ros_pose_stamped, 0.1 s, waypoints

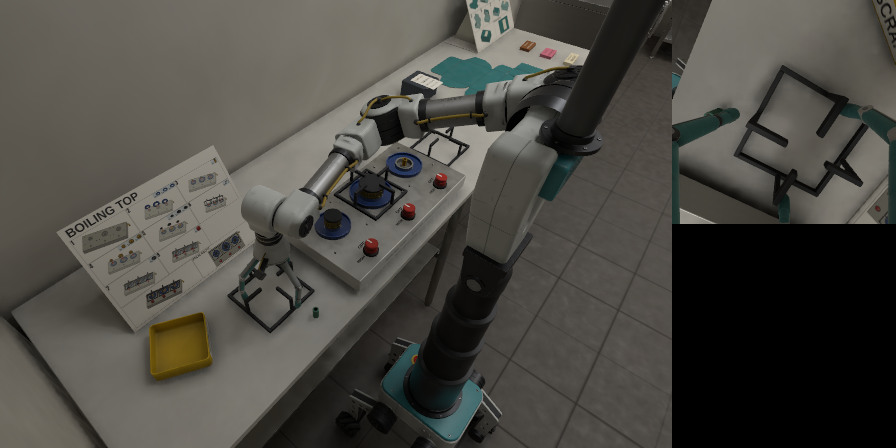R 398 272 58, 0 0 -100, 100 -1 0, 144, tips 0 -68 199, 70 41 199, -74 43 199. Base. Camera -93 636 946, 43 -52 -73, -76 -65 1
pose: {position: {x: 0.3977, y: 0.2722, z: 0.0579}, orientation: {x: 0.710, y: 0.704, z: 0.000, w: 0.001}}
gripper: {position: 0.1437}
thumb: {thumb_x: 0.0000, thumb_y: -0.0685, thumb_z: 0.1994}
index: {index_x: 0.0699, index_y: 0.0415, index_z: 0.1990}
middle: {middle_x: -0.0735, middle_y: 0.0428, middle_z: 0.1995}
base: {forward: 0.0000, left: 0.0000, turn_left: 0.000}

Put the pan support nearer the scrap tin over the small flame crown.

pose: {position: {x: 0.3980, y: 0.2720, z: 0.0578}, orientation: {x: 0.710, y: 0.704, z: -0.001, w: -0.001}}
gripper: {position: 0.1408}
thumb: {thumb_x: 0.0000, thumb_y: -0.0635, thumb_z: 0.1994}
index: {index_x: 0.0701, index_y: 0.0407, index_z: 0.1991}
middle: {middle_x: -0.0733, middle_y: 0.0426, middle_z: 0.1996}
base: {forward: 0.0000, left: -0.0005, turn_left: 0.000}
